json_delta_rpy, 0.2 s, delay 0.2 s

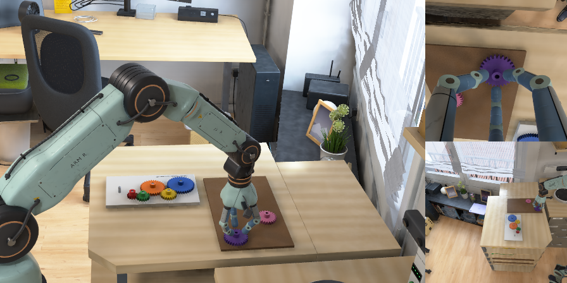R 497 -327 45, 4 -3 -100, -8 100 -3, 26, tips 0 -21 146, 18 10 146, -18 11 147. Base. Camera -734 -706 1042, 81 31 -50, 38 -92 6

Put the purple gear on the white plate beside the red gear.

{"arm": {"position": {"x": -0.2, "y": -0.1, "z": -2.3}}}
